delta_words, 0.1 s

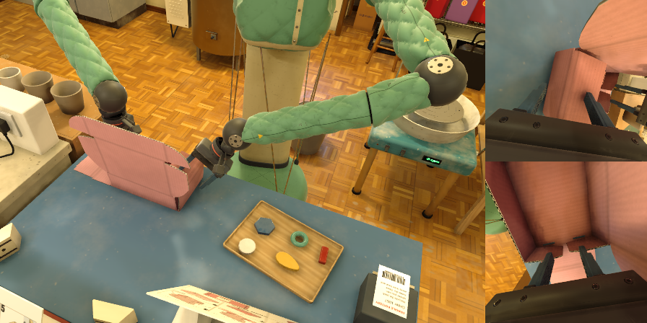R -334 807 823, -1 100 -4, -37 -4 -93, 49. L -106 807 737, -62 78 -5, -76 -58 30, 72. Camera 888, 4 71 71, 100 -5 0

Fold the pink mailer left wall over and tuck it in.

R right 1 down 14 away 3 tipaway 0 open 2 L right 1 down 1 near 1 tipaway 0 close 1
